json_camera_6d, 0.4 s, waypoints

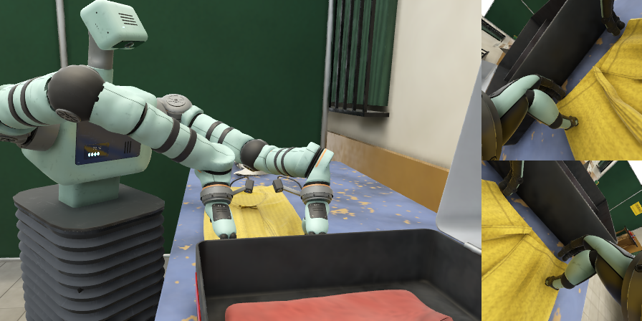R -29 198 688, -3 98 21, 18 21 -96, 46, tips 13 10 105, 18 68 106, 3 69 105. L 141 198 705, -3 97 22, -1 -22 98, 47, tips 12 -10 105, 18 -69 105, 3 -69 106. Base. Camera 352, 2 -98 -19
{"right": {"position": [-0.029, 0.198, 0.688], "rotation": [0.983, -0.014, 0.184, 0.183, 0.214, -0.959], "gripper": 0.046, "thumb": [0.013, 0.010, 0.105], "index": [0.018, 0.068, 0.106], "middle": [0.003, 0.069, 0.105]}, "left": {"position": [0.141, 0.198, 0.705], "rotation": [-1.000, -0.026, -0.016, -0.010, -0.221, 0.975], "gripper": 0.047, "thumb": [0.012, -0.010, 0.105], "index": [0.018, -0.069, 0.105], "middle": [0.003, -0.069, 0.106]}, "base": [0.000, 0.000, 0.000]}

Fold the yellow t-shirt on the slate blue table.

{"right": {"position": [-0.028, 0.205, 0.690], "rotation": [0.983, -0.016, 0.185, 0.184, 0.214, -0.959], "gripper": 0.046, "thumb": [0.013, 0.010, 0.105], "index": [0.018, 0.068, 0.106], "middle": [0.003, 0.069, 0.105]}, "left": {"position": [0.141, 0.206, 0.705], "rotation": [-1.000, -0.024, -0.016, -0.010, -0.223, 0.975], "gripper": 0.047, "thumb": [0.012, -0.009, 0.105], "index": [0.018, -0.069, 0.105], "middle": [0.003, -0.069, 0.106]}, "base": [0.000, 0.000, 0.000]}
